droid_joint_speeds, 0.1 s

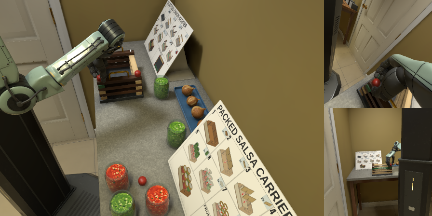R joints -62 -5 117 39 -108 -78, 118 336 137, 1 1 -100, -90 44 0, 28, tips 19 32 149, 31 80 150, 9 79 150, -13 49 79. Torso joints 828. Base. Camera 674 -303 711, -28 68 -68, 91 40 2

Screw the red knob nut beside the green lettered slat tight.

[0.02, 0.03, -0.04, 0.05, -0.05, -0.09, 0.84, 0.000, 0.010, 0.000, 0.000, -0.032, 0.000, 0.000, -0.015, 0.000, 0.000, 0.000, 0.000, 0.000, 0.000, 0.000, 0.00]
